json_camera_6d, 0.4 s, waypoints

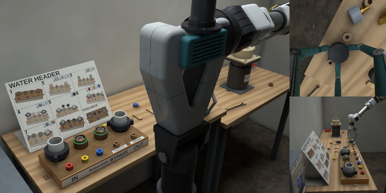R 291 71 1501, -1 89 46, -66 -35 66, 52, tips 0 -30 199, 29 17 199, -28 17 199. Base. Camera 787, 1 -88 -47
{"arm": {"position": [0.291, 0.071, 1.501], "rotation": [-0.748, 0.298, -0.594, -0.664, -0.352, 0.660], "gripper": 0.052, "thumb": [0.000, -0.030, 0.199], "index": [0.029, 0.017, 0.199], "middle": [-0.028, 0.017, 0.199]}, "base": [0.000, 0.000, 0.000]}

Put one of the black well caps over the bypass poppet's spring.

{"arm": {"position": [0.268, 0.010, 1.455], "rotation": [-0.437, 0.411, -0.800, -0.899, -0.210, 0.383], "gripper": 0.037, "thumb": [0.000, -0.015, 0.195], "index": [0.007, 0.004, 0.193], "middle": [-0.007, 0.004, 0.193]}, "base": [0.000, 0.000, 0.000]}
